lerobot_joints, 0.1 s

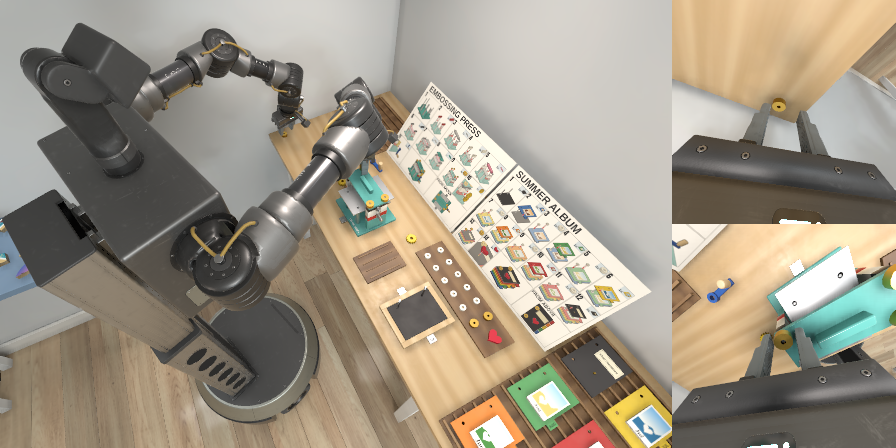R joints 96 -7 -127 54 -61 26 13, 624 -45 148, 0 0 -100, -60 -80 0, 31. L joints 87 18 -130 61 -66 2 -137, 614 361 62, 2 34 -94, -100 7 0, 38. Torso joints 811. Base. Camera 30 -571 1027, 36 41 -84, 72 -70 -4
{"right_j1.pos": 95.7, "right_j2.pos": -7.5, "right_j3.pos": -127.0, "right_j4.pos": 54.2, "right_j5.pos": -61.2, "right_j6.pos": 25.8, "right_j7.pos": 13.5, "right_grip.pos": 28, "left_j1.pos": 87.3, "left_j2.pos": 18.4, "left_j3.pos": -129.8, "left_j4.pos": 61.4, "left_j5.pos": -66.1, "left_j6.pos": 1.6, "left_j7.pos": -136.9, "left_grip.pos": 35, "t1.pos": 810.8, "forward.pos": 0.0, "left.pos": 0.0, "turn_left.pos": 0.0}

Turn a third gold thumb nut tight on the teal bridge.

{"right_j1.pos": 95.3, "right_j2.pos": -7.5, "right_j3.pos": -127.0, "right_j4.pos": 54.1, "right_j5.pos": -61.0, "right_j6.pos": 25.5, "right_j7.pos": -17.0, "right_grip.pos": 28, "left_j1.pos": 87.0, "left_j2.pos": 18.3, "left_j3.pos": -129.9, "left_j4.pos": 61.1, "left_j5.pos": -65.9, "left_j6.pos": 1.5, "left_j7.pos": -137.0, "left_grip.pos": 35, "t1.pos": 815.3, "forward.pos": -0.1, "left.pos": 0.0, "turn_left.pos": 0.0}
